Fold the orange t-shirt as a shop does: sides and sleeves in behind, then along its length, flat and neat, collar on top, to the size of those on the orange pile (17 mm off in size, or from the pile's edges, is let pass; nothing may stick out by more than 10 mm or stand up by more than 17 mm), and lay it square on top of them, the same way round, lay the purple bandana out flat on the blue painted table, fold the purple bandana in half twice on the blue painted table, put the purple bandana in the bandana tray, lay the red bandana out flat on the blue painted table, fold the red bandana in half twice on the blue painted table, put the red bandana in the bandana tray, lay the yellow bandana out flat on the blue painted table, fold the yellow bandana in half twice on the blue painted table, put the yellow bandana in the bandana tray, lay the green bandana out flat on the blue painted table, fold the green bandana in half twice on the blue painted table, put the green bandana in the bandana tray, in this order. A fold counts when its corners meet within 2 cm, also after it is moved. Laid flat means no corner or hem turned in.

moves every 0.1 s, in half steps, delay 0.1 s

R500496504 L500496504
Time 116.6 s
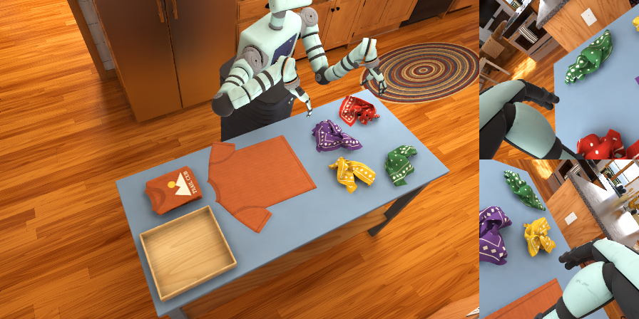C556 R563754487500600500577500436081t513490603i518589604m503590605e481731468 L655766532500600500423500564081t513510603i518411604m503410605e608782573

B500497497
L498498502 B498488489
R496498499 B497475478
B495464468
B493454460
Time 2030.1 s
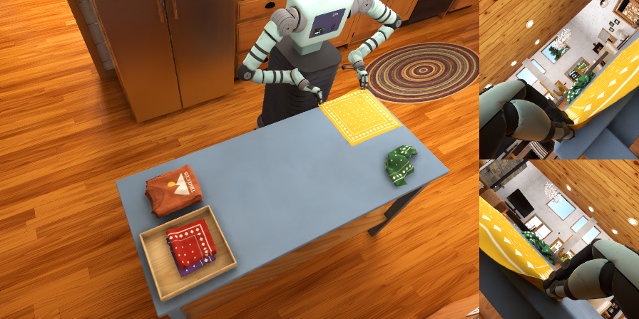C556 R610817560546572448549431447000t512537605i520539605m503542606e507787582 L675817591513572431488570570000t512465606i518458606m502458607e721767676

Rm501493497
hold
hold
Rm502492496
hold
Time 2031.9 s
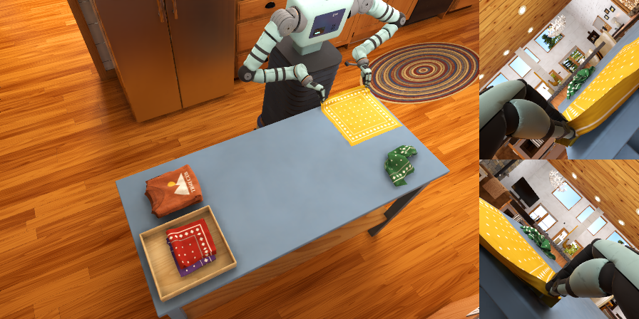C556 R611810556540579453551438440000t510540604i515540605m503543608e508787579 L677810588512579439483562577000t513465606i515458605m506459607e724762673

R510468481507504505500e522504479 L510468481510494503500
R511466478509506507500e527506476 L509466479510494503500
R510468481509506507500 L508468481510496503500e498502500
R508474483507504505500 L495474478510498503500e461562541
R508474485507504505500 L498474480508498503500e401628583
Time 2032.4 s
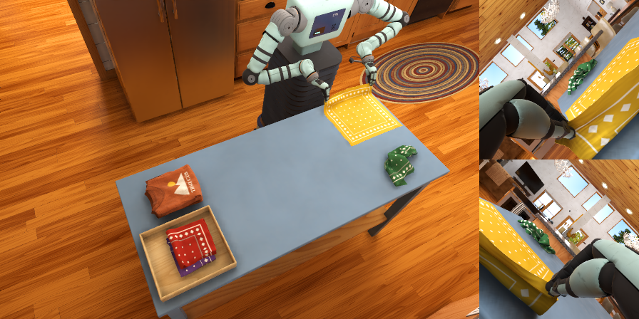C556 R614802551533584458551446433000t510540604i515540605m503543608e514789575 L680802583513585449478553582000t513465606i515458605m506459607e726760670

R510470481509506507500 L514468482508494501500e353654581
R511468478509506509500 L524468481510490501500e348636529
R513468474511506509500 L519470477512490502500e398588472
R512472470513506508500 L515472474515492504500e460546440
R514472470513506508500 L514472470515494506500
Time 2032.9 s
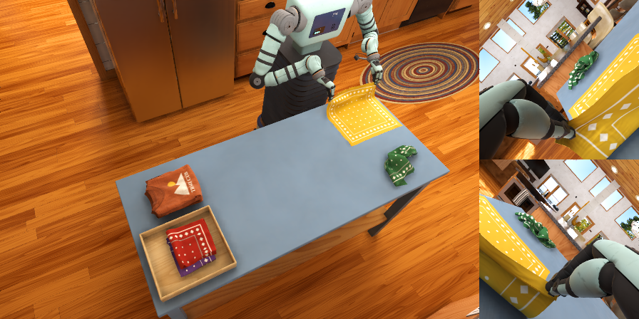C556 R617795545525590464551456426000t509540604i515540605m503543608e524792571 L683795577513590459473543586000t513465606i515458605m506459607e696792679

R515470472513508508500 L514472470515492506500
R515470474513508508500 L513470472515492504500
R513472476515508508500 L511472474517492504500
R513476474515508510500 L511476474517492506500
R513482474513506510500 L513480472517494506500
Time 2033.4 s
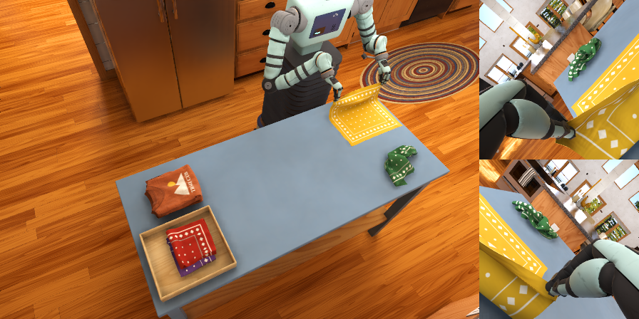C556 R621788537515596476549472418000t509540604i515540605m503544608e541795568 L687788569510596474465528589000t513465606i515458605m506459607e695795658

R515486472515508508500e559494489 L514484470517494506500
R514486470517508508500 L514488470517492508500
R514488470517508510500 L514488470517490508500
R515490472517508510500e557484485 L514488470519490508500
R515490474517508508500e541476475 L513490472519492508500
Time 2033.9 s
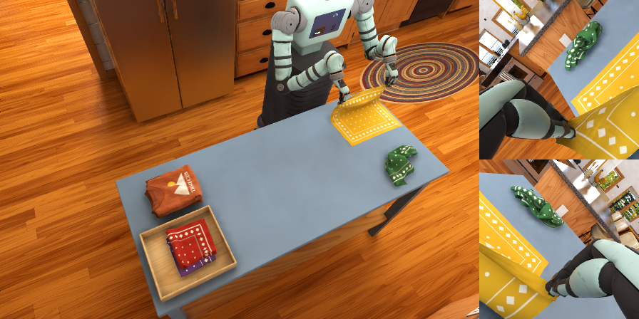C556 R625785529505600492545490411000t509540604i515540605m503544608e559794566 L691785561504600491457510590000t514465606i515458605m506459607e692793639

R511490474515508508500e531474470 L511492474515494508500
R508492481511506507500e519478475 L506492481511494507500
R505494489506504503500e510486483 L503494490508496503500
Re503492490 L502494498
hold
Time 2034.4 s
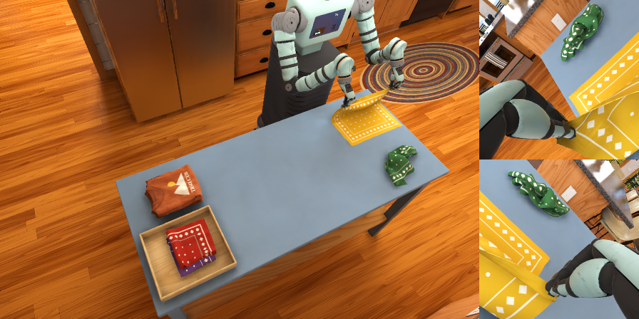C556 R628783524498600505540505408000t509540604i515540605m503544608e567788560 L693784555497600505452494587000t514465606i514458605m506460607e689790626

R498496502
hold
hold
hold
R500500496502500502500e497492490 L500500496502498502500
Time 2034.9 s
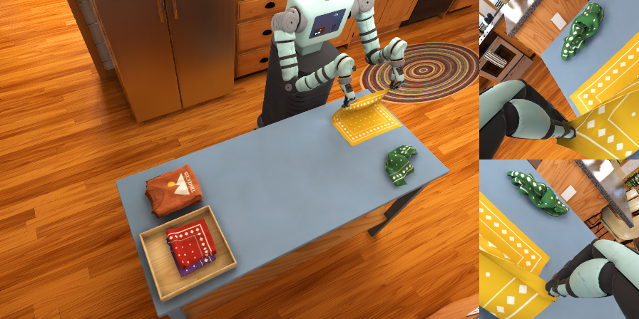C556 R628783523498600505540505408000t509540604i515540605m503544608e567788560 L694784555497600505452494587000t514465606i514458605m506460607e689790625

R503504492504502503500e494486481 L503504492
R506510483508504503500e491480473 L508508485506496503500
R507514475510506503500e497480474 L511514478509494505500
R510518470511506505500 L511518472509494507500
R510520470511506505500 L513518472511494507500
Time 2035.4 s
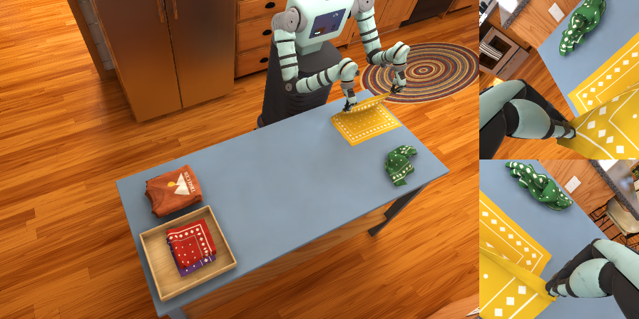C556 R629786520496599511537511408000t509540604i515540605m503544608e566785555 L695786551494599510449489585000t514465606i514458605m506460607e690788623

R511518472510506503500 L513518474509496505500
R511518474510506503500 L511518474507496505500
R511518478508504503500 L511518478507496505500
R510518481506504501500 L512518480506496503500
R507518479506504501500 L510518481506496503500
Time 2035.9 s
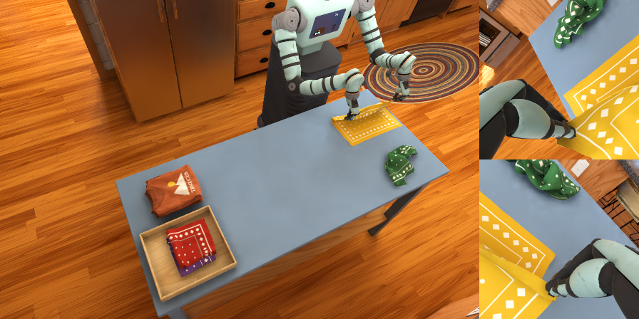C556 R633793511492597522531523408000t509540604i515540605m503544608e569780552 L699793543487597519446477581000t514465606i514458605m506460607e691784618

R508520481506504501500 L510518481504496503500
R510520481506504501500 L510520481504496503500
R510520481506502501500 L508520481504496503500
R508520483504502501500 L508518483504496503500
R506518485504504501500 L508518485502498504500
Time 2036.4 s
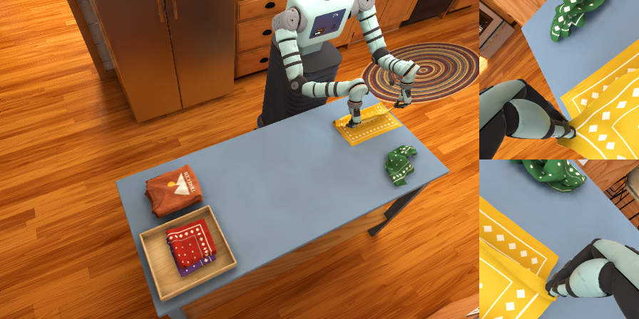C556 R636800505491595529528530409000t509540604i515540605m503544608e572777549 L702800537483596524444470577000t514465606i514458605m506460607e692780614

R508518485504504501500 L508518483502498502500
R508520483504502500500 L508520483502498502500
R508520481504502500500 L508520483502496504500
R508520483502504502500 L508520483502496502500
R508518485502504502500 L506518483502498502500
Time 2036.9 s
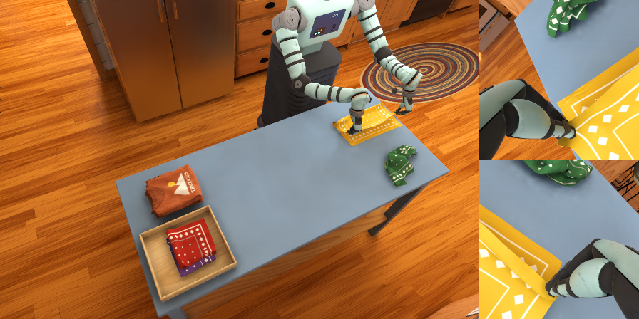C556 R638806500491594533525534409000t509540604i515540605m503544608e575773547 L705806532479594527443466575000t514465606i514458605m506460607e693776610

R504516487502502500500 L506516487502498502500
R503510492 L505510491
R501506494 L503506496
R500502498500500500500
hold
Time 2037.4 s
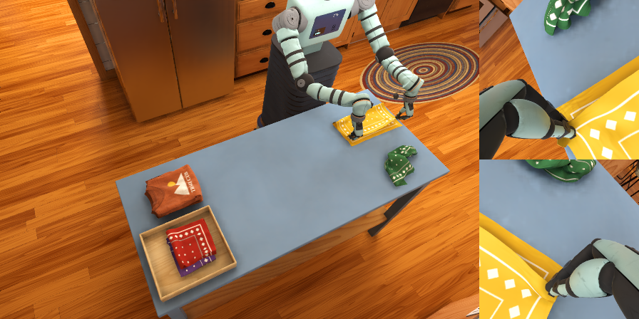C556 R640810497491593535523536410000t509540604i515540605m503544608e577770546 L706810529478593528442464574000t514465606i514458605m506460607e693773607

hold
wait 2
R499496504 L496496502
hold
R499494504
L499496504
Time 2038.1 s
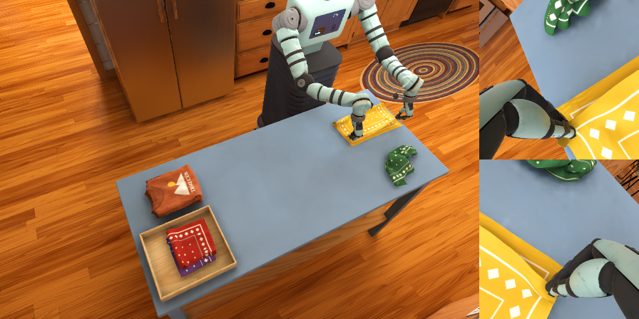C556 R640810497491593535523536410000t509540604i515540605m503544608e578770546 L706810529478594528442465574000t514465606i514458605m506460607e693773607

hold
hold
hold
R500498500502502500500 L500498500502498502500
R500500496 L501500496
R501502494502502500500 L503500494
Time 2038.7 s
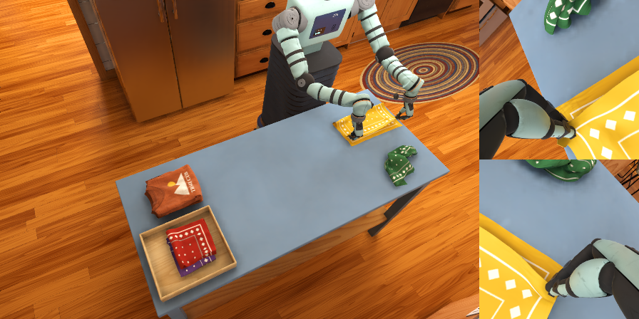C556 R640810497491593536522537410000t509540604i515540605m503544608e578770546 L706810529477593529442463573000t514465606i514458605m506460607e693773607

R503502492 L503500492500498502500
R505502489500502500500 L505502491502496502500
R505504491500502500500 L505504491
R503504494 L503504494
R501504494 L501504496
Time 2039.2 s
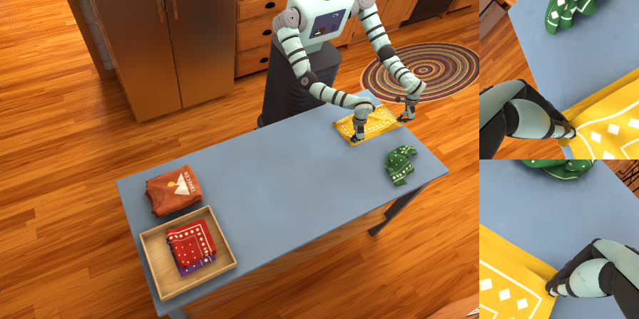C556 R641812494491593537521538410000t509540604i515540605m503544608e581767545 L708812526476592529441462571000t514465606i514458605m506460607e692769603

R501504494 L501506496
R501506496 L501506496
R502504498 L501504496
R500502500 L500502498
hold
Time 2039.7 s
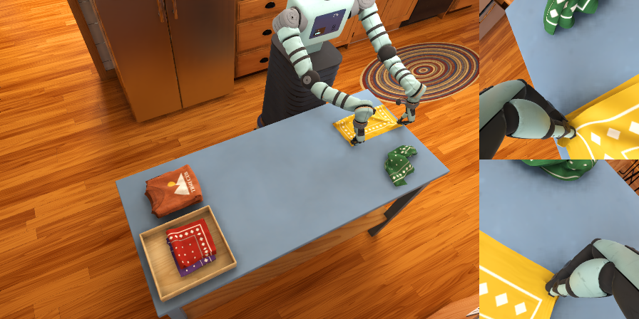C556 R642814492491593537521538410000t509540604i515540605m503544608e583764545 L709814524476593529441462571000t514465606i514458605m506460607e692767601

hold
L499496504
hold
R498496502
R498494502
R498492500
R498492500
R500492498 L500494504
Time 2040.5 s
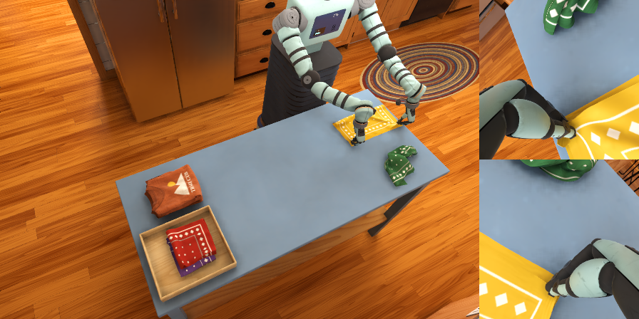C556 R643814492492593537521538410000t509540604i515540605m503544608e583764545 L709815524476593529441462571000t514465606i514458605m506460607e692767601

R500494498
R500496496 L500496504
R501496494 L500496504
R501496496 L500494504500502500500
R500498498
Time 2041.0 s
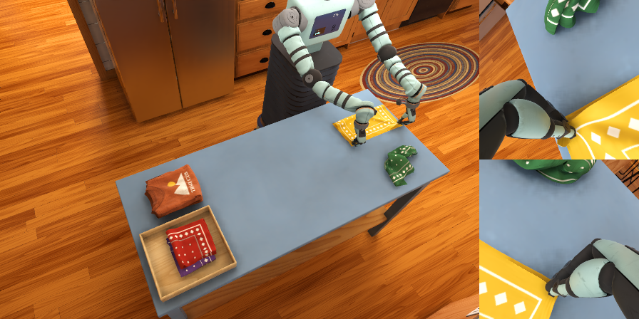C556 R643813490491593537521538410000t509540604i515540605m503544608e585761544 L709814524476593529441462571000t514465606i514458605m506460607e692767601

R500496498
R500496500 L498496502
hold
hold
hold
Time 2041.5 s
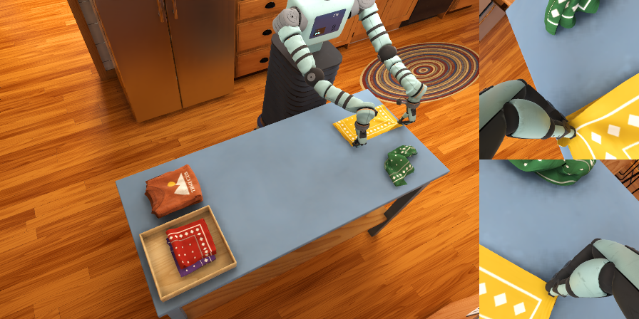C556 R644814489491593537521538410000t509540604i515540605m503544608e587759544 L709814524476593529442462572000t514465606i514458605m506460607e692766601

hold
hold
R497496504
hold
R497496504
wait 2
R497494504 L499496504t500481493
R497494506t505509497i502494498m501494496 L497494506t500487495i502508497m498503497
R497494506t504496500i502504500m500503497 Lt499501499i503499500m498495499
